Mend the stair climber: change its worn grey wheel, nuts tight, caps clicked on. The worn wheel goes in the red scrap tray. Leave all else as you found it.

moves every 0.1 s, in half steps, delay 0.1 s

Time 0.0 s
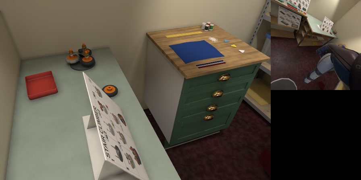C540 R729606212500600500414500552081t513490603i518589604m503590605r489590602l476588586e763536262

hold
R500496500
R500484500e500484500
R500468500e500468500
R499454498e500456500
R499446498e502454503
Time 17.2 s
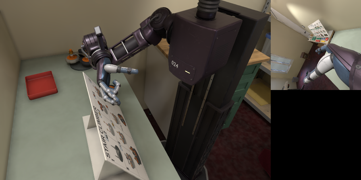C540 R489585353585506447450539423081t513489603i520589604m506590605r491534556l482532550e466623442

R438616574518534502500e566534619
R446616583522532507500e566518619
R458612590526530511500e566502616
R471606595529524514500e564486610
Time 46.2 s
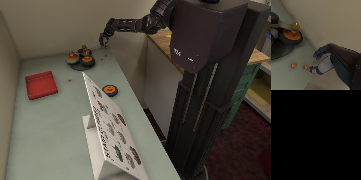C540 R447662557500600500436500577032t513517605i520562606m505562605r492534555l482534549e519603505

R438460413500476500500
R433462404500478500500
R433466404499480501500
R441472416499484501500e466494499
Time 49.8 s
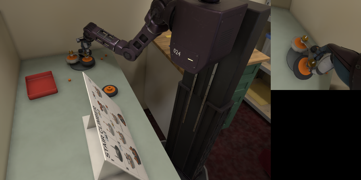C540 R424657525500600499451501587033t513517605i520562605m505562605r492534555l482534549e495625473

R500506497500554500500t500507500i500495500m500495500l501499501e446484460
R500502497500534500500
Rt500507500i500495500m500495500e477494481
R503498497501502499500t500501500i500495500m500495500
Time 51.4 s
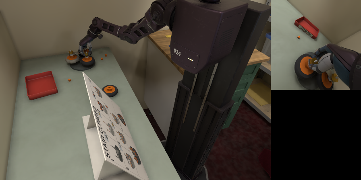C540 R424659525500600500406500466017t515525604i520555605m505555604r492534550l482533545e496609494

R499496499
hold
Rt498514496i499494499m500494498
Rt500501500i500500501m500499500r500499501l500499500
R497498500500524500500t500498500i500502500m500502500
R499498499501570499500t500497500i500504500m500504500
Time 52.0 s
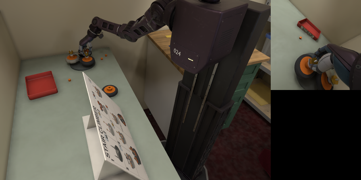C540 R424659525500600500407500464019t515524605i520556605m505556605r492534548l482534544e496608494

R501498499501606499500t499497500m500504500
R503498494501622501500m500501500e529568440
R500498494500628503500t497504500i500495500m500496500r500500506l500500506
R497500494501630501500
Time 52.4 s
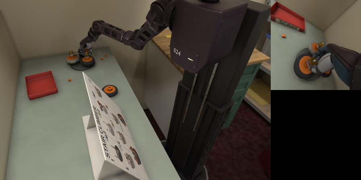C540 R424659525501600500403501525027t515520605i520559605m505560605r492534549l482533544e504619488

R496498496503606500500m500496500
R499498496501562499500t501507498i499497499m500499499
R501498499500498500500t503515495i498494498m500496498r500501498l501500499
R503500500499434499500t505522492i498491497m500492496r500500497l501500498
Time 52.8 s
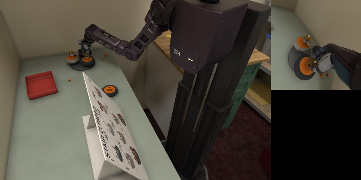C540 R424658525500600500442500582021t511522605i521556606m505556605r492534555l482533550e497625475

R501500501500390500500t504515495i499493498m500495498
R500498500500372500500t502515495m500495498r500500498l500500498
R500498500500368500500t501517494i499490497m500494498r500500498l500500498e497436576
R499498499500370500500t501519494i498489497m500493498r500500498
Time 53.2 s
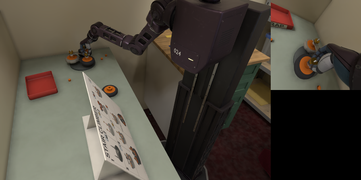C540 R424659525501600500406501533019t515524604i520557605m505555604r492534552l482533547e504620486

R499496499499392501500t500511497i499494498m500496499r500500499
R500496497497440503500t500501500i500499500m500500499r500500501l500500501
R500498497499500501500t500498500i500502500m500503500
R502498496500562500500t499497500i500504500m500504500
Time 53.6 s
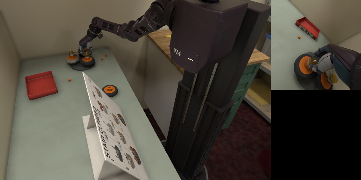C540 R424658525500600500406500465020t515523604i520557605m505555604r492534551l482533546e497607495

R503498494501604499500e551566464
R503498494500622500500i500502500m500501500
R499498496501628501500t499498500r500500501l500500501
R496500496501630501500m500501501r500500502
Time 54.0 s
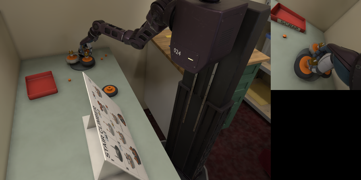C540 R424658525501600500403501523026t515521604i520561605m505558604r492534552l482533547e505618489

R496500496501632501500t498505500i500495500m500497501r499500504l500500503
R499500496500630500500t499505500
R500498494501612499500t499500500i500495500m500496500e409488431
R500498497501566499500t500503499i500499500m501500500
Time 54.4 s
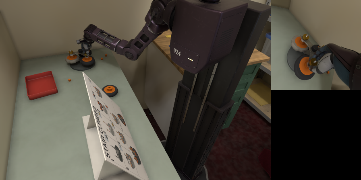C540 R424659525499600499457501590023t513522605i520557605m505557605r491534555l482533550e495624474

R500500497500504497500t501511497i499496499m500497499r500500498l500500498
R501500499500440497500t502519495i499493498m500493497l501500498
R503500500500396500500t501514496i499494498m500494497r500500497
R503500500500374500500t501515496i499492498m500493498l501500498
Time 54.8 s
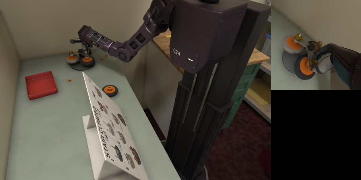C540 R424658525500600499468501595020t513523604i520556605m505556605r491534554l482533549e491624470

R501498501500368500500t501516495m500492497r500500498
R500498500500370500500t501518494i499490497m500491497r500500498l500500498
R500498500499370501500t501520494r500500498l500500498
R500500500497370500500i498490497r500500498
